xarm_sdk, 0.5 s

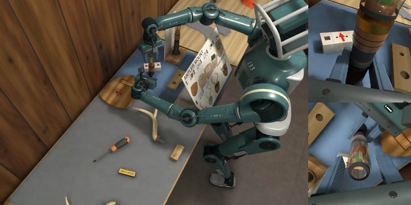R 591 -24 205, -1 1 -100, 71 70 0, 51. L 588 -30 81, -10 -94 -33, -99 11 0, 30. Base. Camera 294 907 1187, 17 -55 -82, -96 -27 -1
right.set_servo_cartesian([591.0, -24.3, 205.3, -179.9, -0.5, 134.4])
right.set_gripper_position(390)
left.set_servo_cartesian([588.4, -30.4, 81.3, 179.7, -70.6, -95.8])
left.set_gripper_position(228)
base.move(0.0, 0.0, 0.0)

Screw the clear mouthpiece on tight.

right.set_servo_cartesian([591.4, -25.2, 206.2, -180.3, -0.5, 172.4])
left.set_servo_cartesian([588.3, -30.2, 81.2, 179.7, -70.7, -95.8])
left.set_gripper_position(4)
